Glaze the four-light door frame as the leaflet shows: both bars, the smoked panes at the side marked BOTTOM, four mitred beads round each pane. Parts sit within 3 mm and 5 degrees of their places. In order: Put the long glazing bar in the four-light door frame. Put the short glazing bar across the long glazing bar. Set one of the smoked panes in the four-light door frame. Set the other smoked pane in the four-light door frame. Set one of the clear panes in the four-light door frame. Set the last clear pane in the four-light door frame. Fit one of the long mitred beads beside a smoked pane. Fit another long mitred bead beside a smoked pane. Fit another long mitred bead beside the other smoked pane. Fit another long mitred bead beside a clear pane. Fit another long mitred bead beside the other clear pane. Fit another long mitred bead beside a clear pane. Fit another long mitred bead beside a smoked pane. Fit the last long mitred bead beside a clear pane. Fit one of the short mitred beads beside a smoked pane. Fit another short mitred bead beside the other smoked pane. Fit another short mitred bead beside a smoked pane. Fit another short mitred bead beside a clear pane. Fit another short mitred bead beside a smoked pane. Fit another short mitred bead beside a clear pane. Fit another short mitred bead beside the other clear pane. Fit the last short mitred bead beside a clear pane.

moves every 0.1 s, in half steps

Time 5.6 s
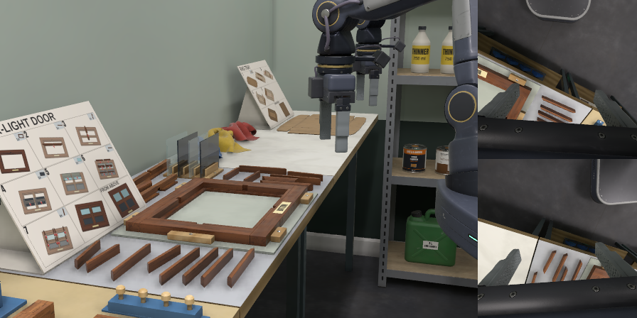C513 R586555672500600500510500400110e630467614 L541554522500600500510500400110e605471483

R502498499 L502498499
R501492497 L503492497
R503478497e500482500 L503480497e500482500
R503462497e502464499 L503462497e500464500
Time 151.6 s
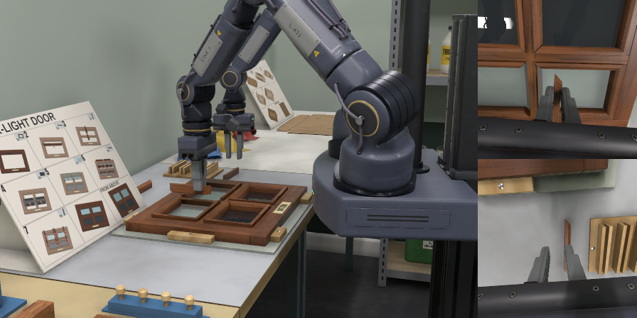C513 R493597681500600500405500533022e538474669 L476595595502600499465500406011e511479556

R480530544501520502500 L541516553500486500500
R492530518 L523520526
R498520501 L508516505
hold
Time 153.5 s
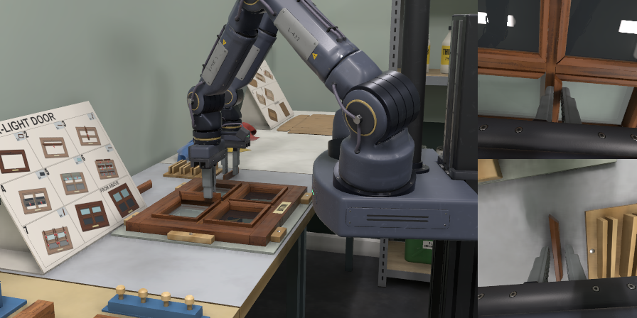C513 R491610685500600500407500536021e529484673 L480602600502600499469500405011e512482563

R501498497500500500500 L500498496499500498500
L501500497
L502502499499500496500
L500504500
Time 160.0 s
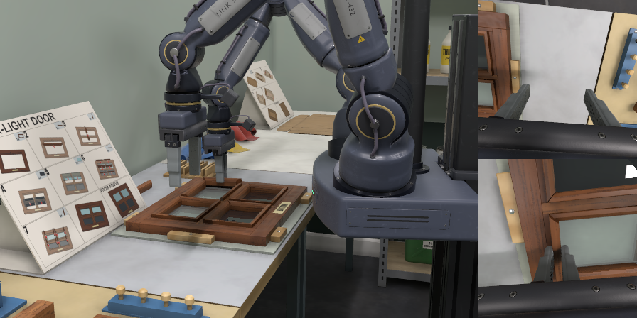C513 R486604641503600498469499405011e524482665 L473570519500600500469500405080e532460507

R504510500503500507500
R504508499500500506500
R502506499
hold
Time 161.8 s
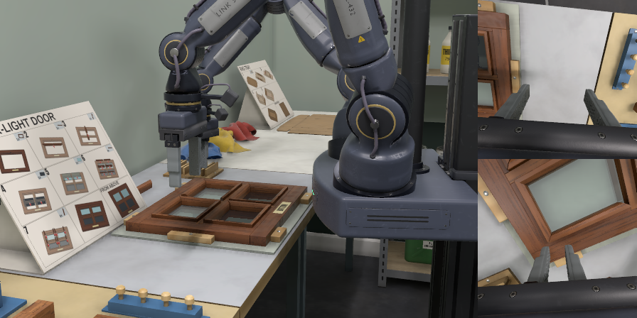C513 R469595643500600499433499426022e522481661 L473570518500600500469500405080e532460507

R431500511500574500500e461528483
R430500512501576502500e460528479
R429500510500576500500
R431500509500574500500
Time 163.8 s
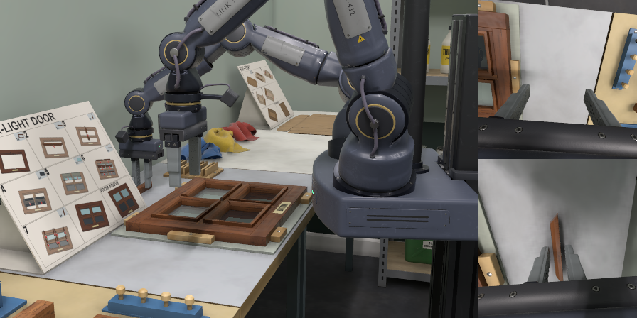C513 R431610649500600500405500532021e498508648 L473570518500600500469500405080e532460507

hold
hold
hold
R502496499
R502484499
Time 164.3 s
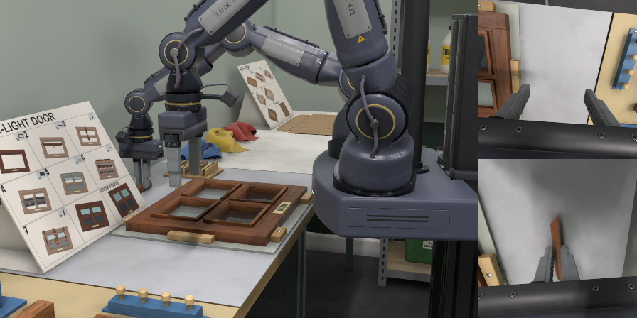C513 R432609649500600500405500532011e498508648 L473570518500600500469500405080e532460507

R504464499
R509436495e519462506
R517416487500496500500
R539436466500478500500
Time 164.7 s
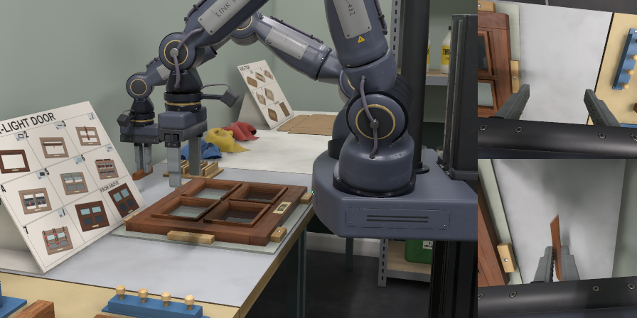C513 R434596647500600500404500530011e501501649 L473570518500600500469500405080e532460507

R558468444500456500500
R566492437499440498500
R559498446499434498500
R554500452497432499500
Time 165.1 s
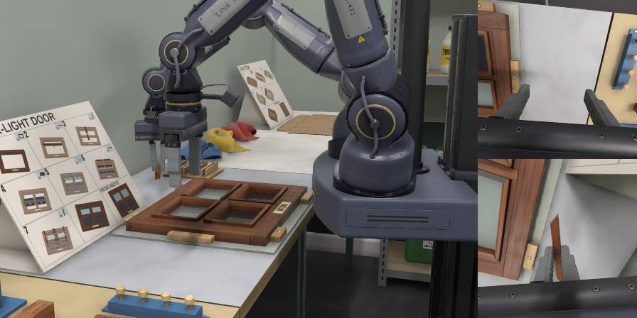C513 R445595636500600500400500493011e507490648 L473570518500600500469500405080e532460507

R554500452497432499500
R554500450499432498500
R555500447499432498500e513486506
R554500450499432498500
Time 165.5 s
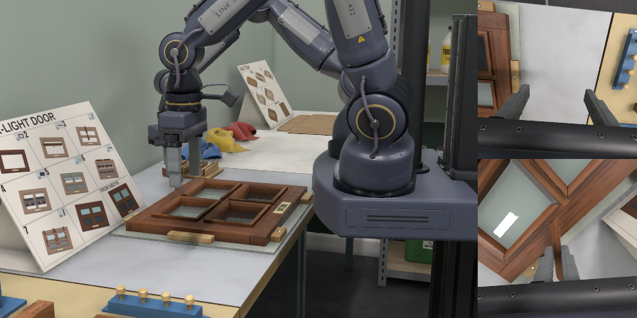C513 R457595625501600499419501442011e511486649 L473570518500600500469500405080e532460507

R554500452497432499500
R554500452497434499500
R557502448497434499500
R559502446500442500500
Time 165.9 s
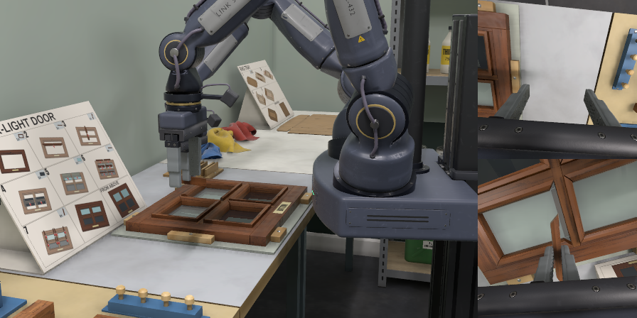C513 R468595615502600499454500411011e513483649 L473570518500600500469500405080e532460507

R557506447500456500500
R545514460500474500500
R525520480
R509516495
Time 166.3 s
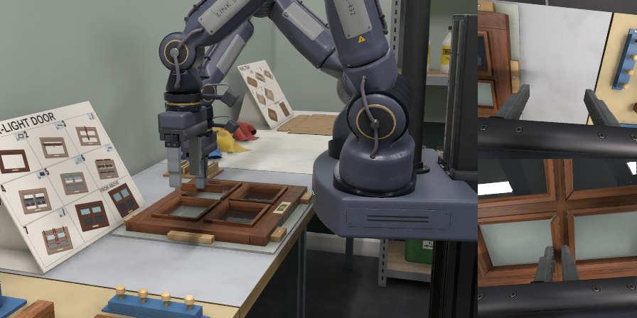C513 R475599608502600500469500405011e513482645 L473570518500600500469500405080e532460507

R504506499
hold
hold
R500506500502500499500
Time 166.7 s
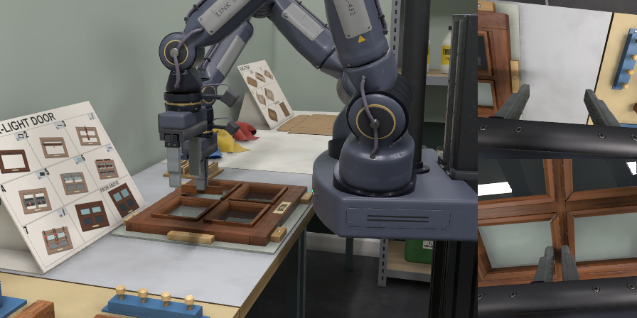C513 R475599607502600499469500405011e512483645 L473570518500600500469500405080e532460507

R501514502504500499500
R503514501
R503508503
R504502505
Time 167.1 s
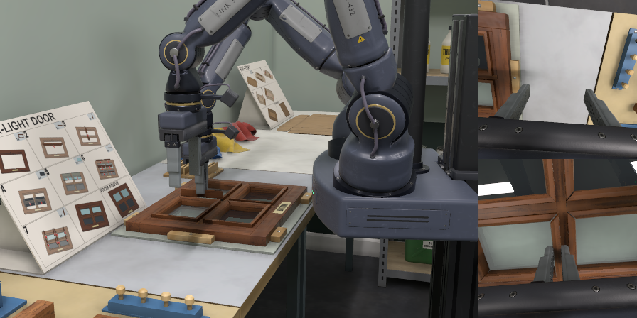C513 R475602608503600501469502405011e511484643 L473570518500600500469500405080e532460507

R505502507
hold
R503500501499500498500
R502502499499500496500
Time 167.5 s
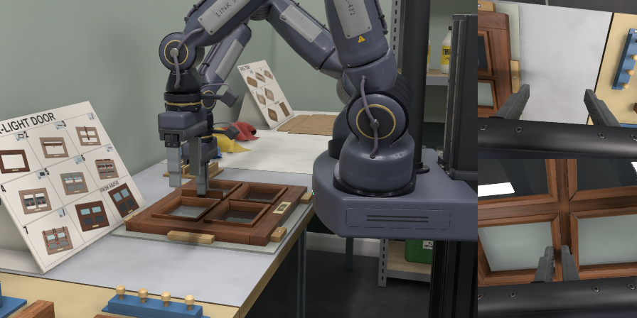C513 R475602608504600501469502405011e511484644 L473570518500600500469500405080e532460507

R502504499499500496500
R500504500
R498502501
R500504500501500504500e496506501
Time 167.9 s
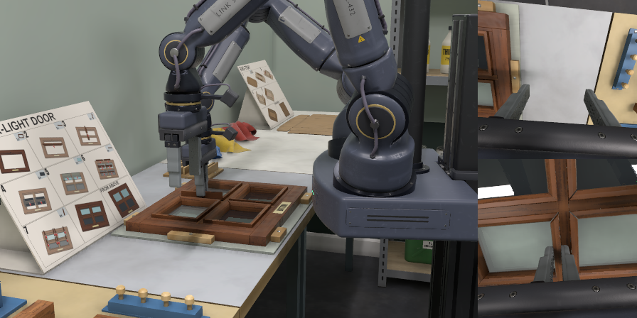C513 R475603608505600500469502405011e510486644 L473570518500600500469500405080e532460507

R502508499502500506500e497502497
R504510499503500507500
R504510499
R504506499501498504500
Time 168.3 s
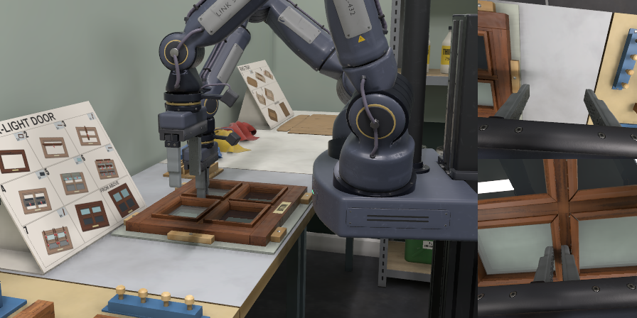C513 R475605608501600502469502405011e509486643 L473570518500600500469500405080e532460507

hold
hold
hold
R503500501500500500510
R503500501500500500506
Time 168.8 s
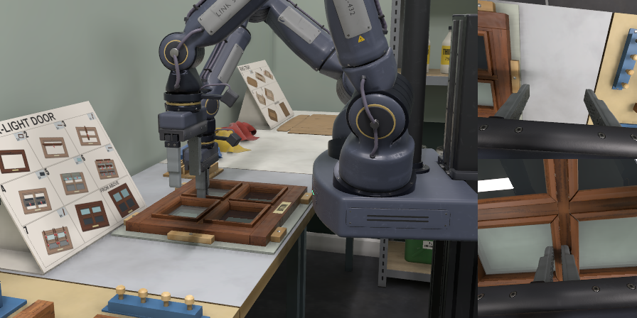C513 R475605608500600502469502405013e509486642 L473570518500600500469500405080e532460507

hold
hold
R500490500
R500470500
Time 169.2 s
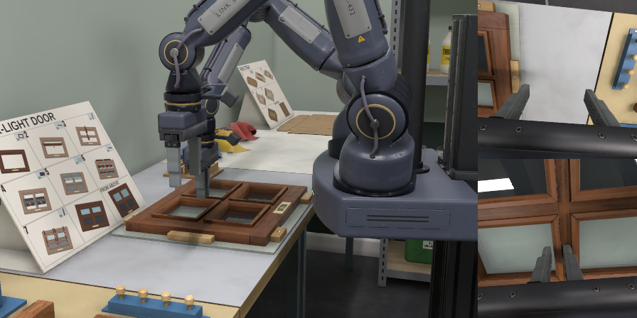C513 R475604608500600502469502405017e509485643 L473570518500600500469500405080e532460507

R509444501500502500540
R525420499500500500540
R549404499498500501540
R571396497498500501540
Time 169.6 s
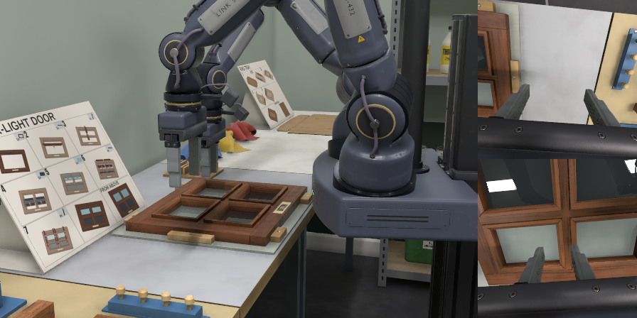C513 R482587608500600501469501405045e519476645 L473570518500600500469500405080e532460507

R589394498498500501540
R595394496499500498528
R593396497499500498500
R587404497
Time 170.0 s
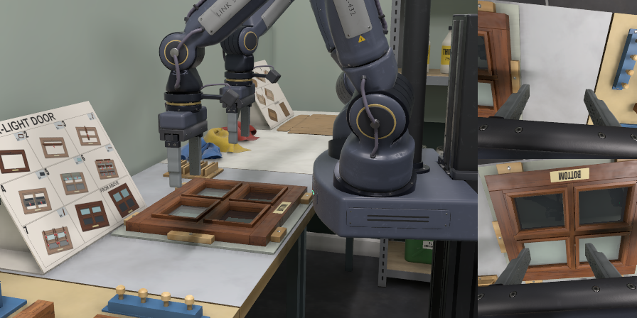C513 R500566607499600501469501405080e543462650 L473570518500600500469500405080e532460507

R570422497
R549446499497500499500
R528470500
R513488500
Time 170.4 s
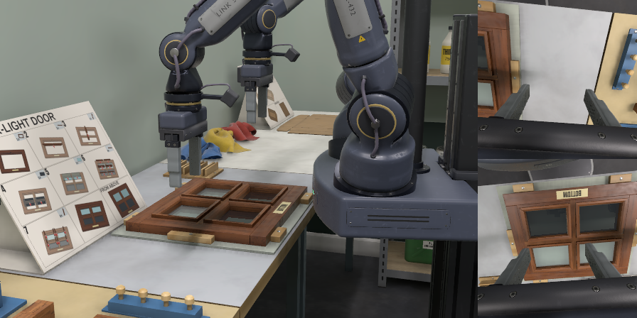C513 R509556607499600500469499405080e559458652 L473570518500600500469500405080e532460507

hold
hold
hold
hold
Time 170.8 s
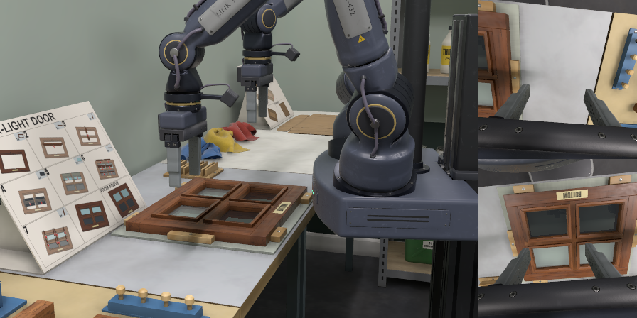C513 R509556607500600500469500405080e560458652 L473570518500600500469500405080e532460507

hold
hold
hold
hold
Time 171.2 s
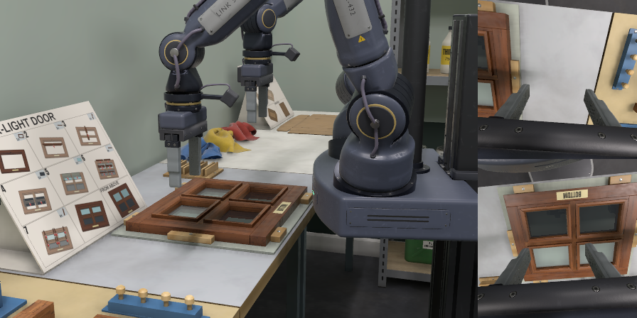C513 R509556607500600500469500405080e559458652 L473570518500600500469500405080e532460507

hold
hold
hold
hold
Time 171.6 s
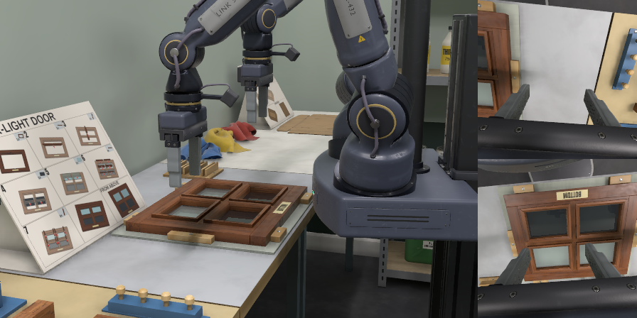C513 R509556607500600500469500405080e559458652 L473570518500600500469500405080e532460507

done
